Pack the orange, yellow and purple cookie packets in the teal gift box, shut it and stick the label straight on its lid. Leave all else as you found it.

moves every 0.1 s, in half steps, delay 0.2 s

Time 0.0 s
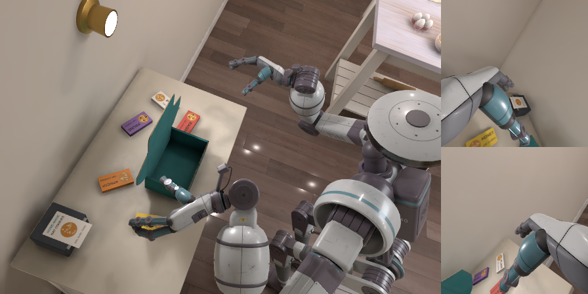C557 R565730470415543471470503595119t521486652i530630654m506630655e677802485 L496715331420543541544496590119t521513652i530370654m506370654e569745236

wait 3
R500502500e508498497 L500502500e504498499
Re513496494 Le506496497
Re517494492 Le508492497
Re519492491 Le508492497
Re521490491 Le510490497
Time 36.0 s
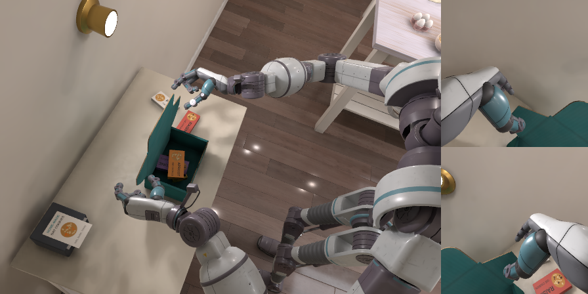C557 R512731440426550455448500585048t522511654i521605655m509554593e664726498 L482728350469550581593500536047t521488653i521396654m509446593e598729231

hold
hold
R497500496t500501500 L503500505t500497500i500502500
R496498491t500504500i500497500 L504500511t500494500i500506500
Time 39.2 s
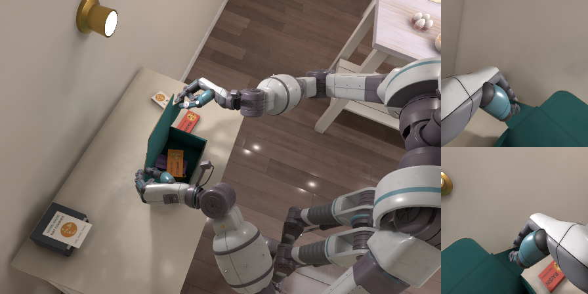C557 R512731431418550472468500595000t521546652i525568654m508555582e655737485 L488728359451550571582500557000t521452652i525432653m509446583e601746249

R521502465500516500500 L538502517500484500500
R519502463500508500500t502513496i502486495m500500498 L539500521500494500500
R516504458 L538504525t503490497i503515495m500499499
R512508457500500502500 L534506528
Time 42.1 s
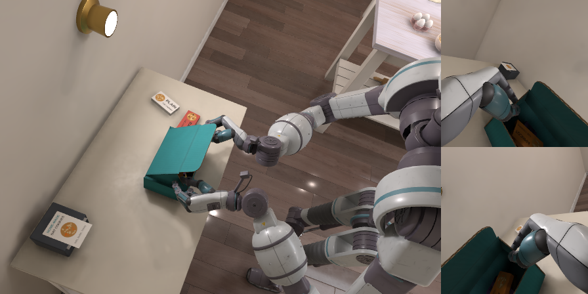C557 R532749413409539487486500599000t523546653i525569654m508556579e667754466 L516746362437540567573500569000t521455653i524429655m509444579e634759255

Rm500500502 L548492484495510497500t500507500i499494499m500501503e514476448
Rt500502499i500498499m500499503 L556488474495514495500t500510500i498489499m500500505e514462430
Rt500502500m500499503 L534484456493522493500t500509500i498488499m500501510e500438402
Rt500501500m500500503 L502482438491530494500i499494500e487418386
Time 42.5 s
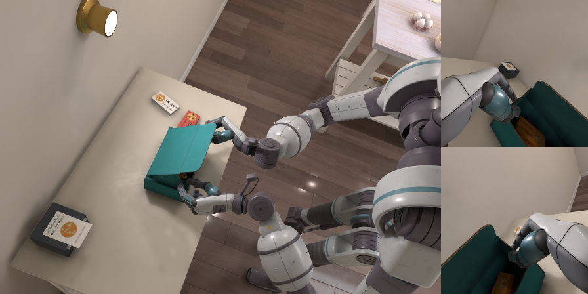C557 R532749413409539490489500599000t524547652i524569654m508555581e666755464 L524745359442543569577500564007t521461653i524422654m509445581e637755246

Rm500500502 L472474432489536494500i500499501m500499505e472406385
Ri500498500m500500502 L457462439487536497500i500502501m500500503e459408402
L441436473481530506500m500500503e424432446
L433422512472520514500e389454484
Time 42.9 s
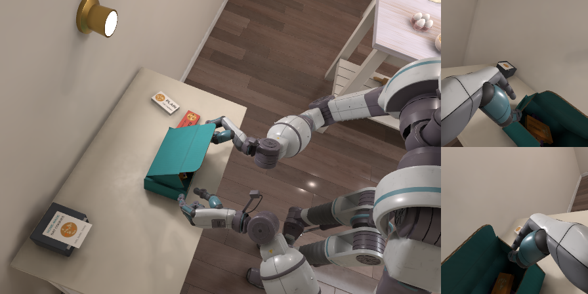C557 R532749412409539490489500599000t524546653i524570654m508555583e666755464 L523741349458549576588501548016t521466653i523415655m509445589e635743230

L430414539467514519500m500500502
Ri500497499m500500501 L435416550467514519500
L451430557467516519500
Rt499502499 L469440566468516521500
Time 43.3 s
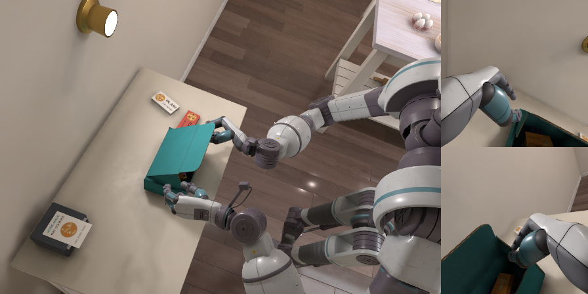C557 R532750412409539490489500599000t524546653i524569655m508555584e666755464 L509724352463561570593519532015t521467653i523416655m509446592e608730226

L487454574468514521500e412496557
L496466580471514520500e423504565
L498474572475512517500e435504560
L498480560478510513500e447504552
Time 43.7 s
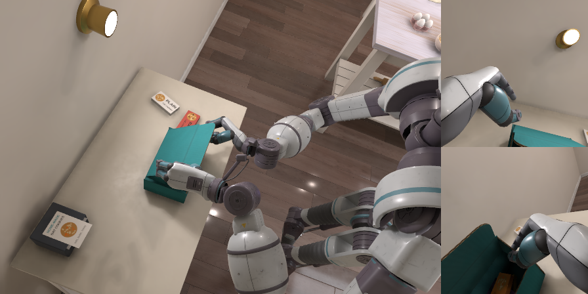C557 R532749412409539490489499599000t524546652i524569655m508555585e666755464 L505715366460570559591538516015t521467653i523416655m509446592e590729237

L496480542484508510500e459498539
L496484529489506506500e471496526
L497494513
hold
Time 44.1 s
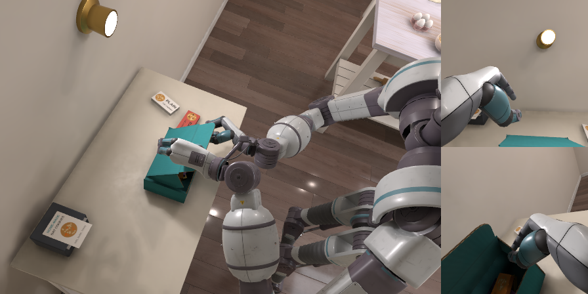C557 R532750412409539490489500599000t524546652i525569655m508555585e666755464 L504711375458574553589545506015t521467653i523416655m509446592e582729244

hold
hold
Lt501501501
Lt500506502i500493501m499500505
Lt500519503i501479503m499495525
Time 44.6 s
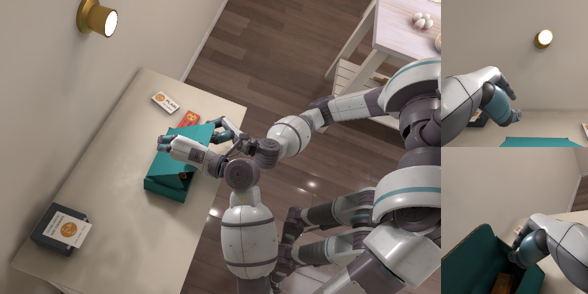C557 R532750412409539490489500599000t524546652i524569655m508555585e666755464 L504711376458574552589546505015t521467653i523416655m509446592e580729246

Lt500534501i505464501m497469551
Lt501537498i505463497m496442553
Lt501528496i506476495m498432533
hold
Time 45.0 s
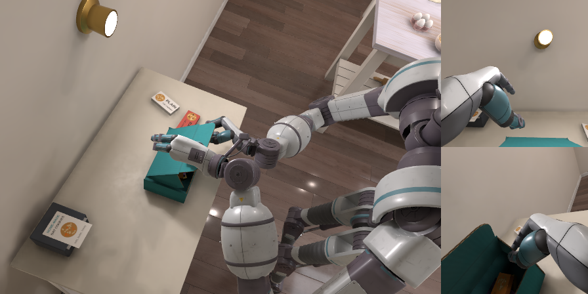C557 R532750412409539490489500599000t524546652i524569655m508555585e666755464 L504711376458574552589546505063t521493656i525387657m506431634e580729246

Lt500506498m501477501
hold
hold
hold
